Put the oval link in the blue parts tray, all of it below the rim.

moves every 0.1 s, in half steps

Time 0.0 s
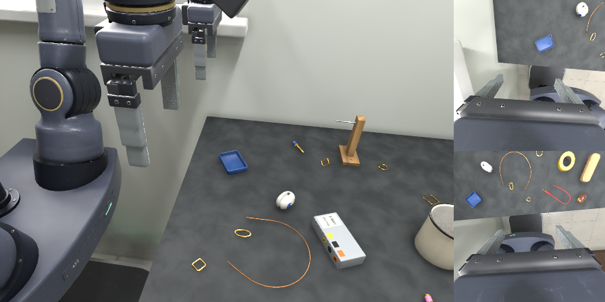C538 R479554327500600500484500401110e411501288 L491568410500600500484500401110e418503437

R497498500 L497498500500500500460
L500500490500500500460
L504504473500500500460
L513510449
L517516425500500500460
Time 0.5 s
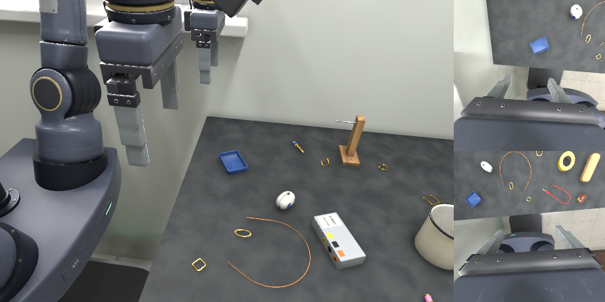C538 R479554327500600500484500401110e411501288 L493569402500600500484500401073e422503436

L519522412500500500460
L523526404499500498468
L523530402
L522534403
L521538408500502500500
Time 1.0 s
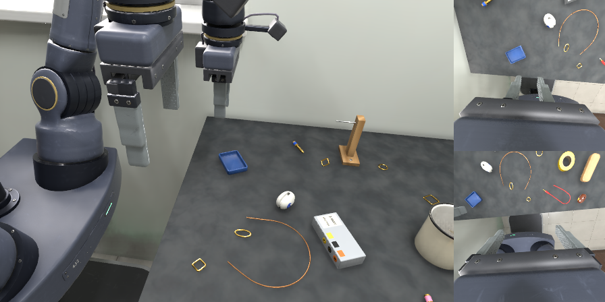C538 R479554327500600500484500401110e411501288 L500578377500600500483500401034e439504427

L522542410
L521548411
L521554414
L518562421
L518570427
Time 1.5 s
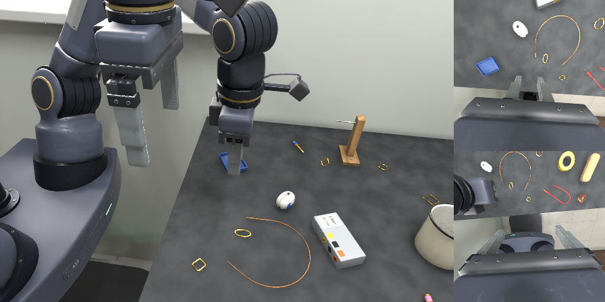C538 R479554327500600500484500401110e411501288 L506593354499600501483500401034e457509412

L515576439
L513582446
L509580460
L507574474
L503556487
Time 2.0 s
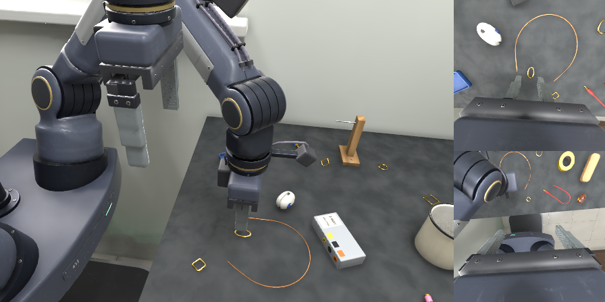C538 R479554327500600500484500401110e411501288 L509614342499600500483500402034e468518399

L501538494
L499518498
hold
L498500501
hold
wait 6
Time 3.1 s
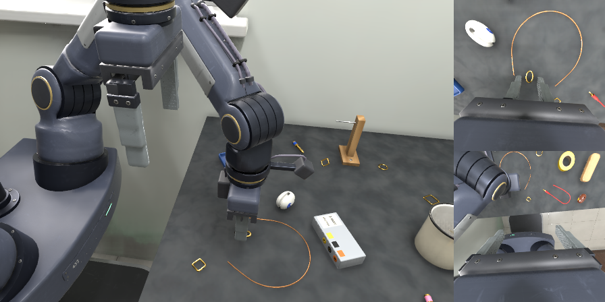C538 R479554327500600500484500401110e411501288 L509618342500600500483500401034e470520397

L497502503499502498500
L495506504
L495510504
L497510503
L498510501
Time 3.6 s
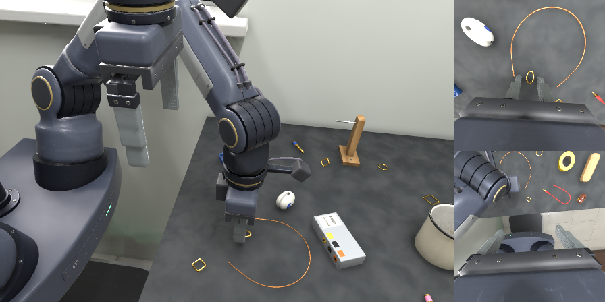C538 R479554327500600500484500401110e411501288 L508620342500600500482500402034e470520397

L498510501
L498510501
L498510501
L498498501
hold
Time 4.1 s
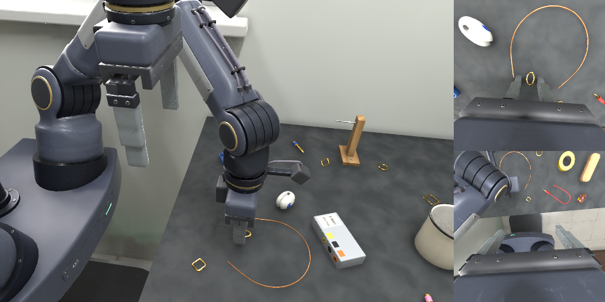C538 R479554327500600500484500401110e411501288 L508621342500600500482500402034e470520397

hold
hold
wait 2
L498498501500500500478
hold
hold
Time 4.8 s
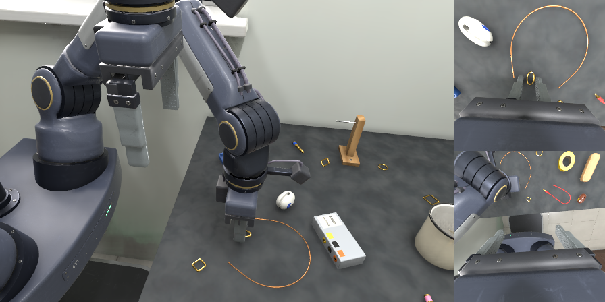C538 R479554327500600500484500401110e411501288 L508621342500600500482500402019e470520397

hold
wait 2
L499496498
L497486500
L498470501
L498454501
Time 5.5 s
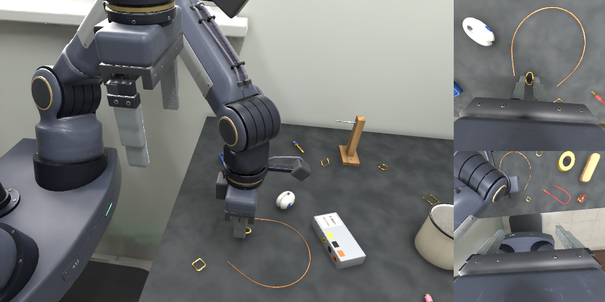C538 R479554327500600500484500401110e411501288 L508618342500600500482500402017e469519398

L497448500
L499454498
L498470501
L498486501
hold
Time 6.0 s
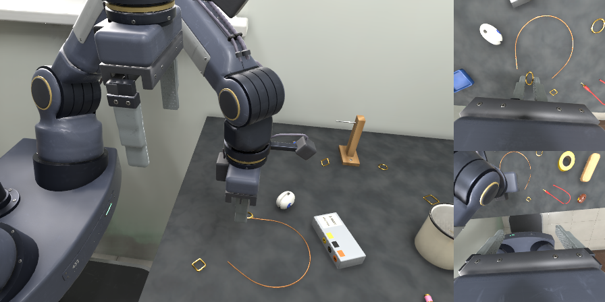C538 R479554327500600500484500401110e411501288 L508608342500600500482500402017e466516399

hold
L498498501
L499494506
L498484517500494500500
L498478535500488500500
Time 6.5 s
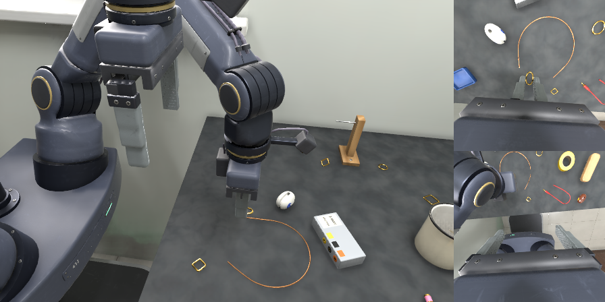C538 R479554327500600500484500401110e411501288 L508606344500600500485500401017e465515401

L495474561500482500500
L493476580500478500500
L493482593500476500500
L494490600500474500500
L494500600500474500500
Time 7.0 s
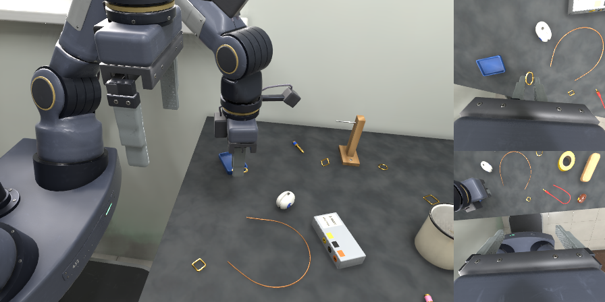C538 R479554327500600500484500401110e411501288 L507602367501600499506499400017e456509414

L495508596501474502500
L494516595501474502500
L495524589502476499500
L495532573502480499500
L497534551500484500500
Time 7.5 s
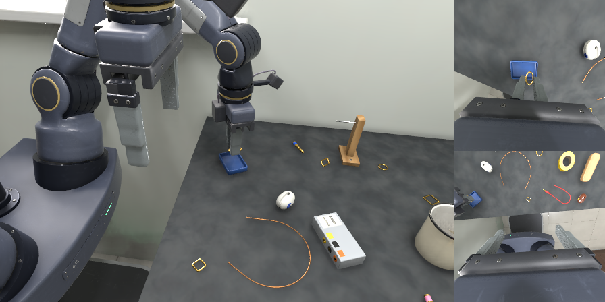C538 R479554327500600500484500401110e411501288 L506609390500600500527500404017e450507424

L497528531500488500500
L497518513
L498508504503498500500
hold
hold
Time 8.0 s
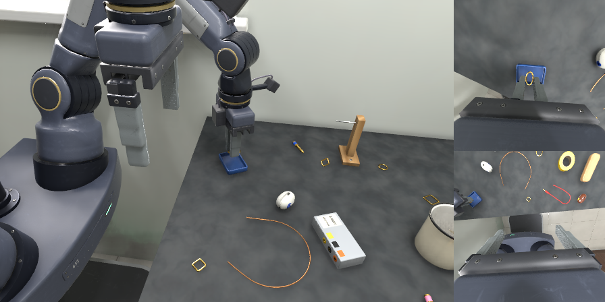C538 R479554327500600500484500401110e411501288 L506612393500600501531501405017e451508424

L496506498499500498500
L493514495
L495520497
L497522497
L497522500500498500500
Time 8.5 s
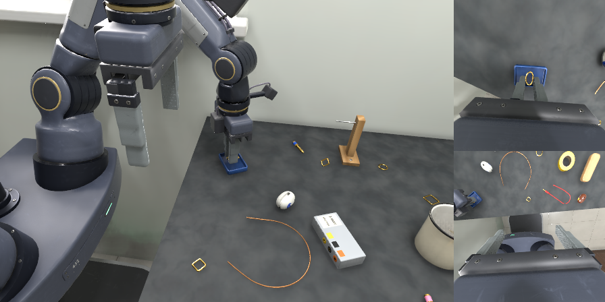C538 R479554327500600500484500401110e411501288 L505617392500600500531500405017e453509423

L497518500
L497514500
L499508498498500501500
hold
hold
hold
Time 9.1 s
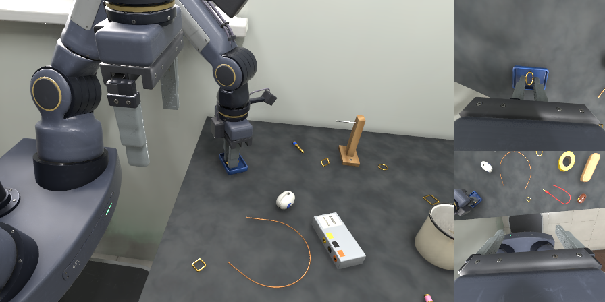C538 R479554327500600500484500401110e411501288 L505620392500600500532500405017e455510423

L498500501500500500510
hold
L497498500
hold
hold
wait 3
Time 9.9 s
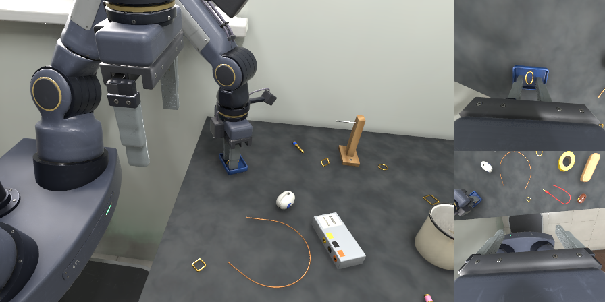C538 R479554327500600500484500401110e411501288 L505620392500600500532500405027e455510423

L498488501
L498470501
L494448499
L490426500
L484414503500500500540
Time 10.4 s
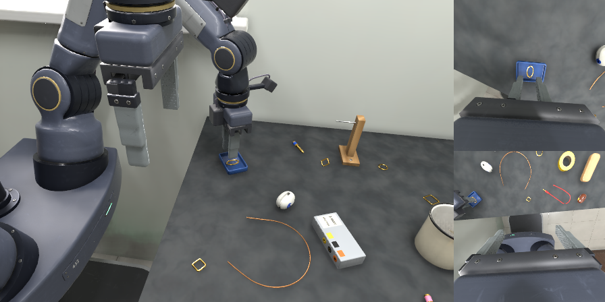C538 R479554327500600500484500401110e411501288 L504610392500600500532500405027e448507425

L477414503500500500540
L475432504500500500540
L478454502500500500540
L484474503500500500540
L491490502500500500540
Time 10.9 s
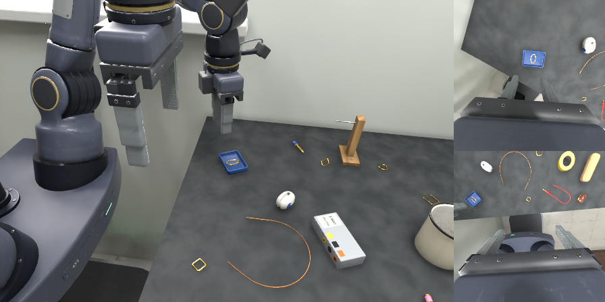C538 R479554327500600500484500401110e411501288 L499594393500600499532499405054e437504429

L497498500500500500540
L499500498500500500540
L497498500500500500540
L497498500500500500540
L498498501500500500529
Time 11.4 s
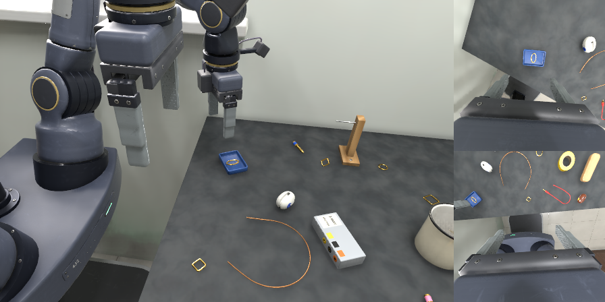C538 R479554327500600500484500401110e411501288 L499594393500600499532499405095e437504429

hold
hold
hold
hold
hold
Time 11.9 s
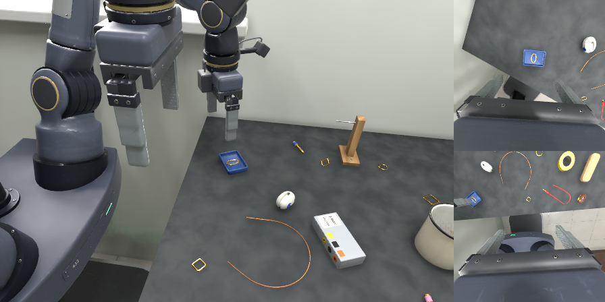C538 R479554327500600500484500401110e411501288 L499594393500600499532499405110e437504429

hold
hold
hold
hold
hold
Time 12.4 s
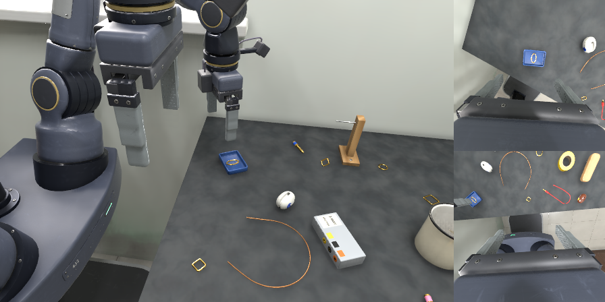C538 R479554327500600500484500401110e411501288 L499594393500600499532499405110e437504429

done
